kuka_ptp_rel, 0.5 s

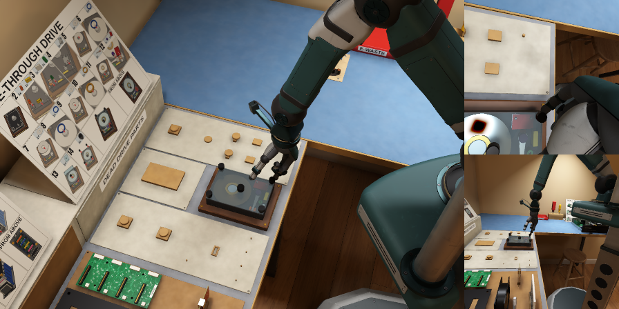R joints -41 41 122 16 117, 365 291 86, -14 59 -80, 19 -77 -60, 49, tips 15 4 124, 15 92 125, 7 44 74. Torso joints 740. Base. Camera -340 606 1145, 59 -19 -79, -31 -95 0

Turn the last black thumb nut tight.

PTP_REL {A1 -1.58, A2 -0.07, A3 0.31, A4 -0.13, A5 43.88}
GRIP(43.2)
SET_index({index_x 0.0, index_y -0.9, index_z -0.8})
SET_base({forward -0.3, left 0.0, turn_left 0.04})
